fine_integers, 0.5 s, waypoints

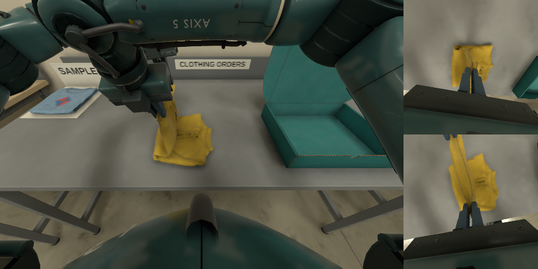R 388 102 179, 41 -9 -91, 1 -100 10, 7. L 556 113 181, -3 -14 -99, 0 -99 14, 5. Base. Head 0 45. Camera 111 -1 381, 71 0 -71, 0 -100 0
38792,10232,17869,29783,403,6337,692,55575,11338,18119,30032,-6,-512,528,0,0,0,-7,7870

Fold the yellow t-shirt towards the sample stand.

38784,10312,17858,29752,420,6334,451,55580,11417,18107,30006,-1,-509,239,-38,6863,-11,-13,7868
